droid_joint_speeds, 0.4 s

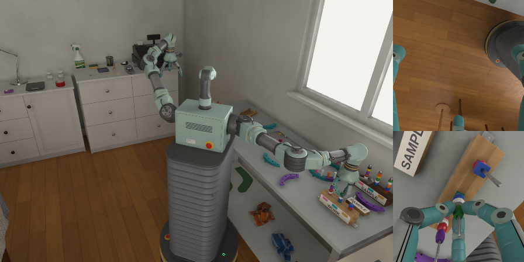R joints 88 136 -85 79 -128 116 -50, -73 -742 115, 0 0 -100, -71 71 1, 11, tips 0 -14 147, 12 7 146, -12 7 147. L joints 141 41 -128 60 -111 138 -131, 498 414 399, 0 0 -100, 0 -100 0, 142, tips 0 82 147, 71 -41 147, -71 -41 147. Torso joints 317. Base. Camera -1323 -428 1044, 82 29 -49, 34 -94 2

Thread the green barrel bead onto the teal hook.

[0.07, 0.00, 0.01, 0.01, -0.09, 0.06, -0.03, 0.95, 0.000, -0.005, 0.003, 0.007, 0.004, 0.005, -0.007, 0.003, 0.005, 0.00, 0.01, 0.01, 0.02, 0.00, -0.01, 0.02, 0.00, 0.000, 0.000, 0.000, 0.000, 0.000, 0.000, 0.000, 0.000, 0.000, 0.004, 0.000, 0.000, 0.000]
